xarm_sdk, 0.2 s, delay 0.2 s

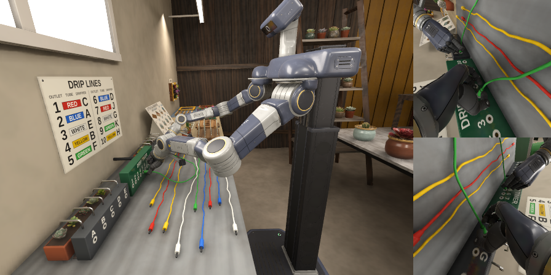R 654 -205 34, 65 -13 -75, 0 99 -17, 9, tips 19 30 106, 18 63 107, 6 44 65, -10 42 57, -22 41 52. L 651 21 34, 66 10 -74, 0 99 14, 9, tips 19 -30 107, 18 -64 108, 7 -45 67, -10 -42 58, -22 -41 53. Base. Camera 347 846 458, 3 -95 -30, -100 -2 -4
right.set_servo_cartesian([653.6, -204.7, 33.8, -167.1, 39.9, -171.4])
right.set_gripper_position(79)
right.move_thumb(19.4, 29.6, 106.4)
right.move_index(18.4, 62.9, 107.3)
right.move_middle(6.2, 44.2, 65.2)
right.move_ring(-9.7, 42.4, 57.3)
right.move_little(-21.9, 41.1, 51.6)
left.set_servo_cartesian([651.3, 21.3, 34.3, 169.3, 40.9, 172.8])
left.set_gripper_position(83)
left.move_thumb(18.8, -30.0, 106.9)
left.move_index(18.2, -64.1, 108.1)
left.move_middle(6.6, -44.5, 67.0)
left.move_ring(-9.7, -41.6, 57.9)
left.move_little(-21.6, -40.8, 52.5)
base.move(0.0, 0.0, 0.0)

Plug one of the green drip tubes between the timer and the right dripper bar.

right.set_servo_cartesian([650.7, -204.8, 33.7, -166.9, 41.3, -171.1])
right.move_thumb(18.3, 29.7, 106.4)
right.move_index(17.7, 63.4, 107.2)
right.move_middle(6.2, 43.7, 73.7)
right.move_ring(-9.7, 39.9, 64.0)
right.move_little(-20.9, 39.5, 57.9)
left.set_servo_cartesian([650.0, 20.6, 33.9, 169.8, 41.6, 173.5])
left.set_gripper_position(79)
left.move_thumb(18.4, -29.8, 106.9)
left.move_index(17.2, -63.8, 108.1)
left.move_middle(6.6, -43.7, 73.7)
left.move_ring(-9.7, -40.1, 66.1)
left.move_little(-20.8, -39.5, 59.8)
